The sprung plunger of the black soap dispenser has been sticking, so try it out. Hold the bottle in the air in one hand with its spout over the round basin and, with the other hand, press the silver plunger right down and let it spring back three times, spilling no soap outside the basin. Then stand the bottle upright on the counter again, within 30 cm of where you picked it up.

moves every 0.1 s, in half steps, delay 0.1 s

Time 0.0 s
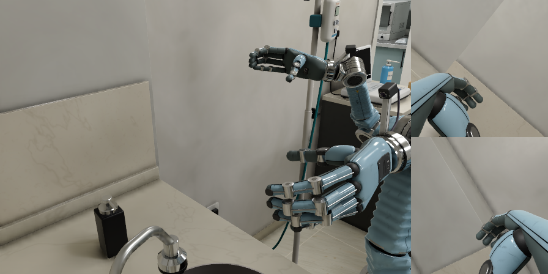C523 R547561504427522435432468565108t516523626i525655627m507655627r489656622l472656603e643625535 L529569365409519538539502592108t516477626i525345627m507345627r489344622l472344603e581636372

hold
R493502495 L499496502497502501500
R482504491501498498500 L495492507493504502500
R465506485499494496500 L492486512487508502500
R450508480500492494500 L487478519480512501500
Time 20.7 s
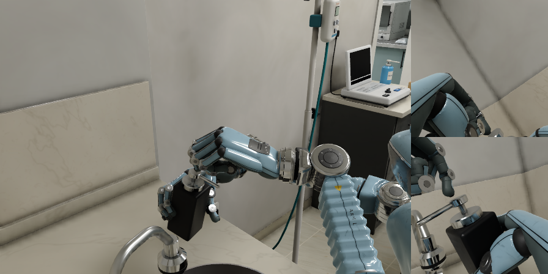C523 R491619413499557418403479487080t516539628i524633626m507637627r488642622l473635607e565644508 L495589410434573521572568490000t523419582i520416627m506431582r491437572l479440563e562622332

Rt500519501 L495528502i501497501e501510492
L494534504i500496501
L494536506i499495501
L492538506i498495502
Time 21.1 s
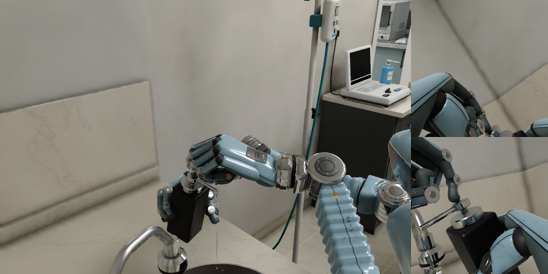C523 R491620413499557418403481487080t514539628i523633626m506637628r488642622l473635607e565644508 L494593410434572521572569491000t523419582i521412626m505431582r491437572l479440563e562624331

L492534506i498496502
L492528504i498498502
L492524504
hold
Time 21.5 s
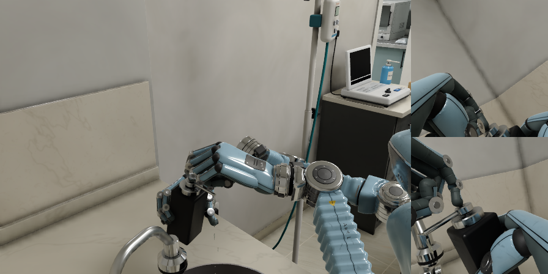C523 R490621413500557418402482487080t514539628i523633626m506637628r488642622l473635607e565644507 L494596411433571521571570491000t523419582i519408626m506431582r491437572l479440563e562626330

Li499501502m499500500
hold
Li500502503m498500500
hold
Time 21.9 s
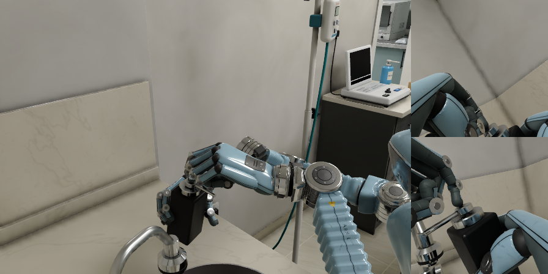C523 R490621413500557418402482487080t514539628i523633626m506637628r488642622l473635607e565644507 L494596411433571521571570491000t523419582i519408626m505431582r491437572l479440563e562626330

L493516502i501503503
L496504501i501503502m498500500
L501488498i501503502
L505474498i501503501
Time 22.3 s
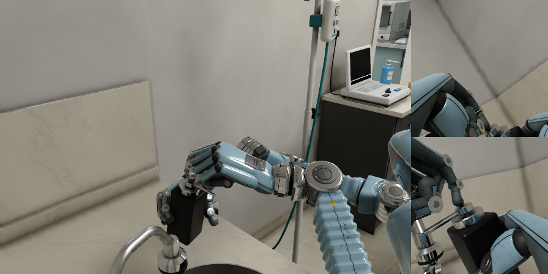C523 R490621413500557418402482487080t514539628i523633626m506637628r488642622l473635607e565644507 L494595411433572521572569491000t523419582i520408628m503432581r491437572l479440563e562624331

L506468496i501503501
L505470498m499499500
L504478499i500502500
L502488501i501499499
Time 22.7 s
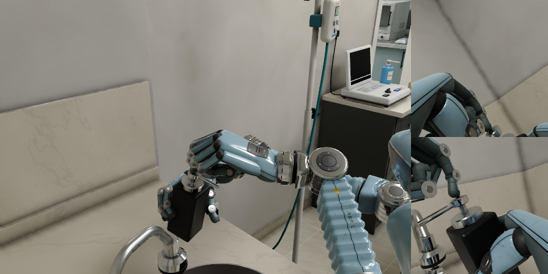C523 R491619413499557418403480487080t514539628i524633626m507637628r488643622l473635607e565644508 L495588410434573521572568490000t523419582i521411629m502431581r491437572l479440563e562621332

L499502502i502498499
L497516503e502504494
L497526503i500500499
R502496501 L497530503
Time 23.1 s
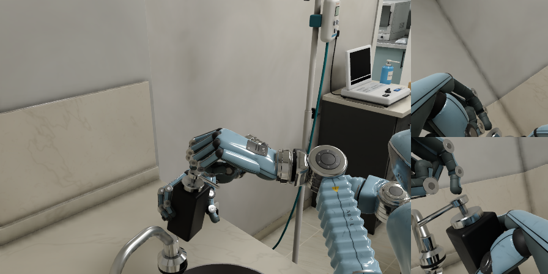C523 R491619413499557418403480487080t514539628i524633626m507637628r488643622l473635607e565644508 L494590410434572521572568490000t523419582i523409628m502431581r491437572l479440563e562622332

L494534504i498501499
L494534506i497502500
L492536506i497503500
L492532504i498504500
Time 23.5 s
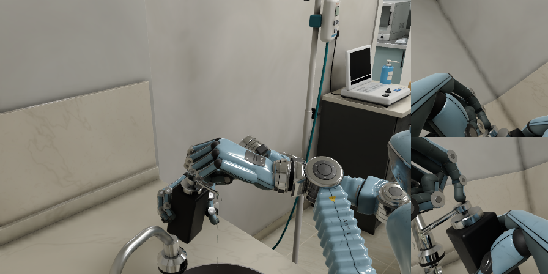C523 R491621413500557418403481487080t514539628i523633626m506637628r488643622l473635607e565644507 L493595411433571521571569491000t523419582i521407627m502431581r491437572l479440563e561625331

L493526502
Li500505501m498500501
L493522502
Li501506501
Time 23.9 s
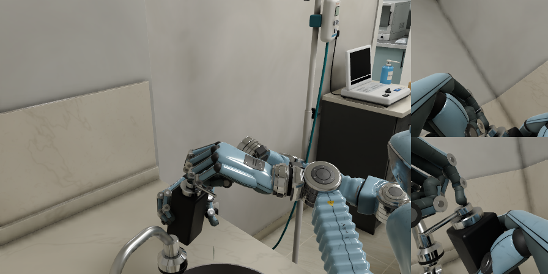C523 R491621413500557418403482487080t513539628i523633626m506637628r488643622l473635607e565645507 L493596411433571522571570491000t523419582i520407627m502432581r491437572l479440563e561626331

R506478502500500506500 Li501507500m498500500
Li501508500
Li500509500r499500500
Li500509500
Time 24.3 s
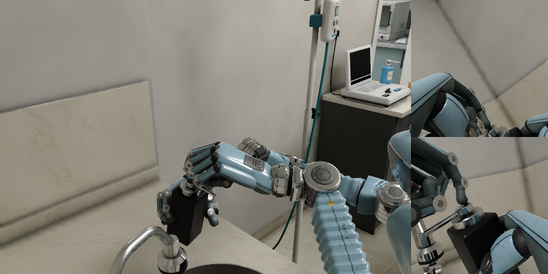C523 R490621413500557418403481487080t513539628i523633626m506637628r488643622l473635607e565645508 L493596411433571522571570491000t523419582i522407628m501432582r490437572l479440563e561626331

Li500509499
L496514501i500509499
L500504500i499510499
L504484499i498509499m500499500r499500500
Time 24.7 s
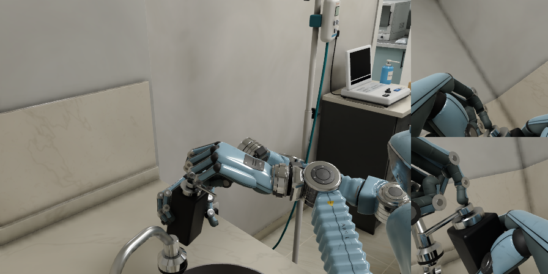C523 R491621413499556417403480488080t513539628i523633626m506637628r488643622l473635607e565645508 L493595411433571522571570491000t523419582i524409629m500432582r490437572l478440563e561625331

L508464496i497509498
L513444494i497507498m501500500e509464510
L520426492r499500500
R494506504501502498500 L527418490i500502499
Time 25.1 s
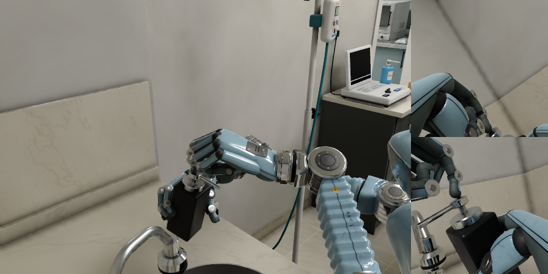C523 R491618413498556417403478487080t514539628i524633626m507637628r488643622l473635607e565644508 L495585410434572521572568491000t523419582i521415628m501432581r489437572l478440563e563618333

R482512508501504498500 L524426494i501499500m499499501
R465518519499508496500 L518442496i501498500
R449524529496512494500 L516458497i501497500
R440530532496514494500 L511476500i500497500r500500499
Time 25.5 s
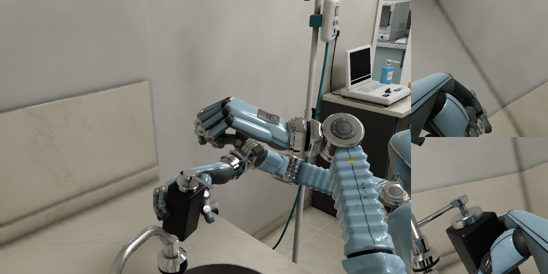C523 R485621416496556417402481492080t514539628i524633626m507637628r488643622l473635607e564645507 L500571409435573521573568490000t523419582i522414627m501432581r488437572l478440563e564612337

R435532534496516494500 Li500497500
R435528534496516494500
R437528535496516494500
R437528535496516494500
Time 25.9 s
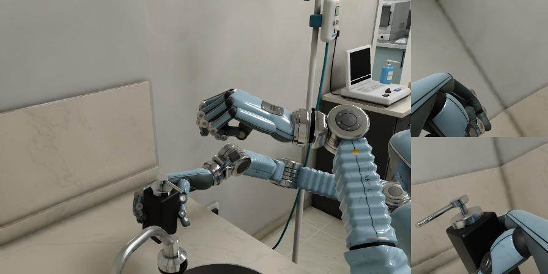C523 R470628423490553416401486503080t514539628i524633626m507637628r488643622l473635607e562648504 L500569409434573521572568490000t523419582i522411627m501432581r488437572l478440563e564611337

R435528534496516494500
R435528534495516496500
R435528534495516496500 Lr501500500
R435528534496516494500
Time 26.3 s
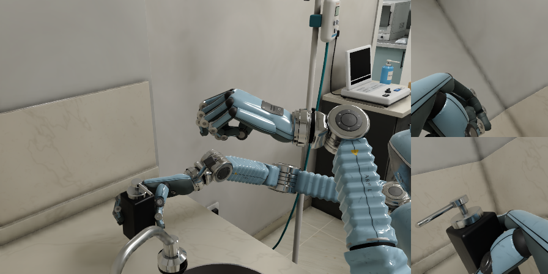C523 R455635430483550415402490514080t514539628i524633626m507637628r488643622l473635607e559650498 L500569409434572521572568490000t523419582i522411627m501432581r488437572l478440563e564611337

R435526532496516494500
R440534532495516496500t500519501 Lr499500500
R447542528497514497500
R464546519499510497500
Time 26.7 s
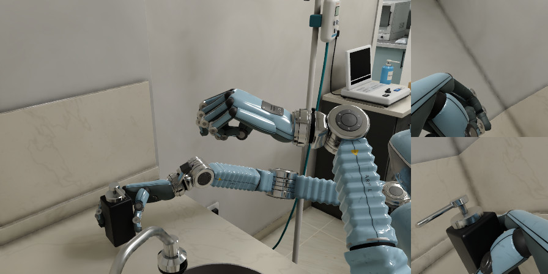C523 R441643438476548416403496525080t514539628i524633626m507637628r488643622l473635607e556650490 L500569409434572521572568490000t523419582i522411627m501431581r489437572l478440563e564611337

R485542507
R497532501
R501520503500502500500
R502510501
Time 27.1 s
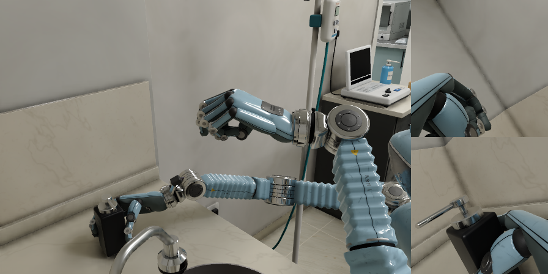C523 R437652439474548416404497528079t514539628i524633626m507637628r488643622l473635607e555654489 L500569409434572521572568490000t523419582i522411627m501431581r488437572l478440563e564611337

L503498499
hold
hold
hold
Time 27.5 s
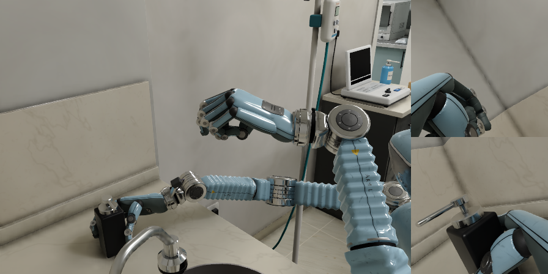C523 R437652440473547416404497529079t514540628i524633626m507637628r488643622l473635607e555654489 L500569409434572521572568490000t523419582i522411627m501431581r488437572l478440563e564611337

hold
hold
L501498498
hold
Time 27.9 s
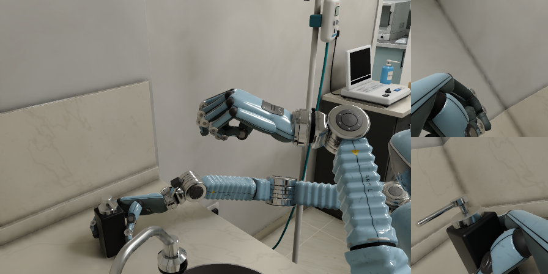C523 R437652440473547416404497529079t514540628i524633626m507637628r488643622l473635607e555654489 L500569409434572521572568490000t523419582i522411627m501431581r488437572l478440563e564611337

hold
Rt499517501
R501508498t499508501i500492501m500496500r500497501
Rt500499500i500500501m500501500r500501500 Lr500500499
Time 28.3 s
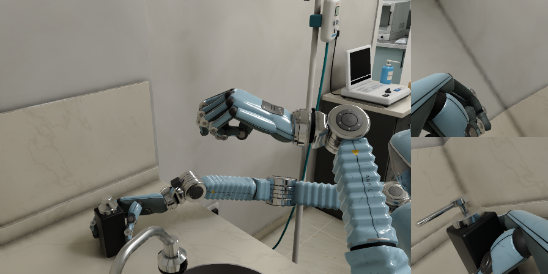C523 R437652440473547416404497529079t514540628i524634626m507637628r488643622l473635607e555654489 L500569408434572521572568490000t523419582i522411627m501431581r488437572l478440563e564611337

Rt500499501i500502500m500502500r500502500l500503500
R501508498t500497500i500503500m500504500r500504500l500504500
Rt500488499i500517500m500514500r500511500l500513501
Rt501482496i500523500m499517499r500509500l499521494
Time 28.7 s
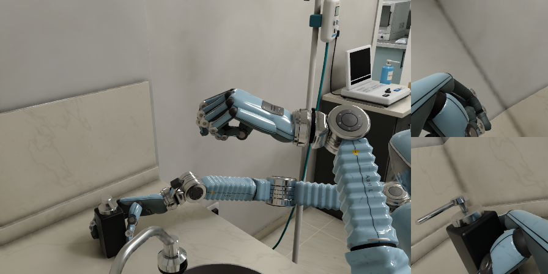C523 R437653439473548416404497529087t514536629i524638626m507641628r488647622l472639607e555654489 L500569408434572521572568490000t523419582i522411627m501431581r489437572l478440563e564611337

Rt501486497i501516500m499511499r500507500l499516494
Rt501494499i501503501l501504498
R505496510t501500500l501499501
R510492520 L500500500
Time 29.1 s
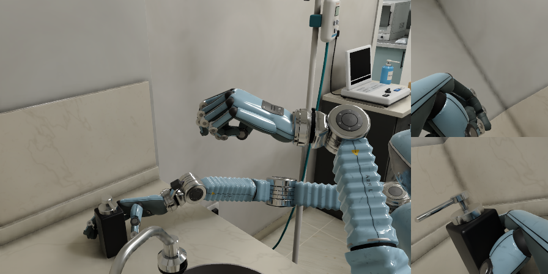C523 R438653439473548416404497529108t516521626i525657627m506655627r488656622l472657602e556654490 L500569408434572521572568490000t523419582i522411627m501431581r489437572l478440563e564611337

R515486535i500499500
R519482547
R521474559 Lr501500500
R526468564t500499500
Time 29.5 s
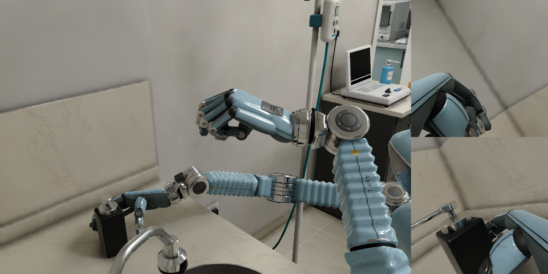C523 R441650448473548416404497529108t516524627i525655627m506655627r488656622l472656603e559654498 L500569408434572521572568490000t523419582i522411627m501431581r489437572l478440563e564611337

R526462564t500499499
R524460564
R518460555
R515466546t500498500
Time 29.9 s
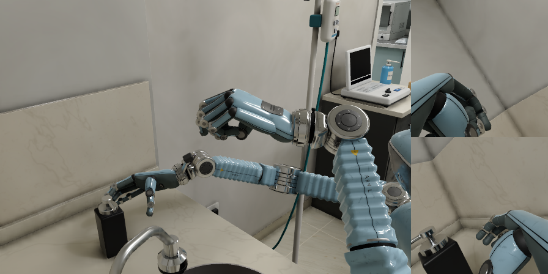C523 R446642462473548416404497529108t516525627i525655627m506655627r488656622l472656603e563650506 L500569408434572521572568490000t523419582i522410627m501431582r489437572l478440563e564611337

R512472532
R507482522 L502498501
R503490510
hold
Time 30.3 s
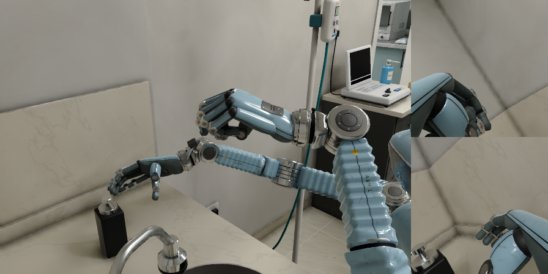C523 R448637469473548416404497529108t516523627i525655627m506655627r488656622l472656603e565648508 L500569408434572521572568490000t523419582i522410627m501431582r489437572l478440563e564611337

hold
hold
Lr499500499
Lm501500500
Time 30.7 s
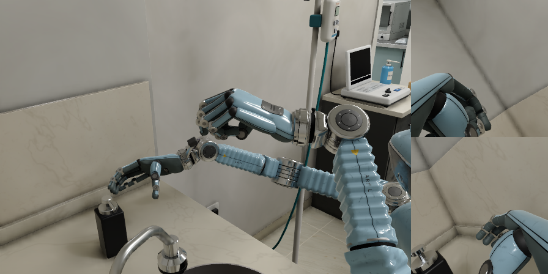C523 R448637468473548416404497529108t516523627i525655627m506655627r488656622l472656603e565648508 L500569408434572521572568490000t523419582i522410627m501431582r489437572l478440563e564611337

hold
hold
Lr499500500
Li499500500
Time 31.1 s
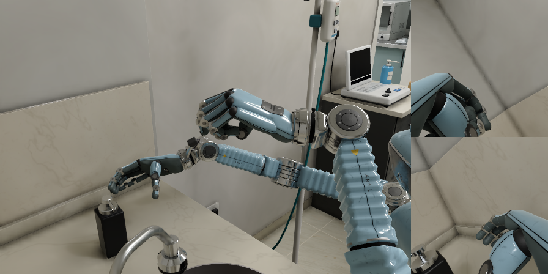C523 R448637468473548416404497529108t516523627i525655627m506655627r488656622l472656603e564648508 L500569408434572521572568490000t523419582i522410627m502432581r489437572l478440563e564611337

hold
hold
hold
hold
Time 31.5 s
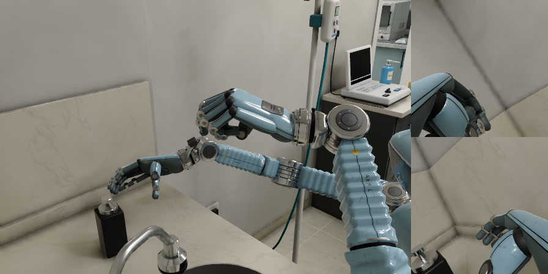C523 R448637468473548416404497529108t516523627i525655627m506655627r488656622l472656603e564648508 L500569408434572521572568490000t523419582i521410627m502432581r488437572l478440563e564611337

hold
hold
Li501500500m499499500
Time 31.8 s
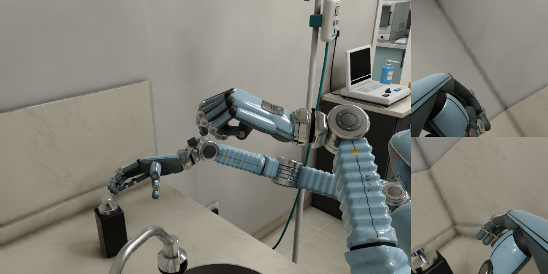C523 R448637468473548416404497529108t516523627i525655627m506655627r488656622l472656603e564648508 L500569408434572521572568490000t523419582i521410627m502432581r488437572l478440563e564611337

hold
hold
hold
hold
hold
Li499500500
hold
hold
hold
hold
Li501500500
Lm499500500
hold
hold
hold
hold
hold
Li499500500
hold
hold
hold
hold
Li501500500
hold
Lm499500500r501500500
hold
hold
hold
Li499500500r500500499
hold
Lr499501500
hold
hold
hold
Li501500500
hold
hold
hold
hold
Li499500500
hold
hold
hold
hold
Lr499500499
Lm499500500
hold
Li501500500
hold
hold
hold
Li499500500
hold
hold
Lr499500500
hold
hold
hold
hold
hold
Li501500500
hold
hold
hold
Li499500500
hold
hold
hold
Ll501500500
hold
hold
Ll502500500
hold
hold
hold
hold
hold
hold
hold
hold
hold
Li501500500
hold
hold
hold
Li499500500
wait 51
done
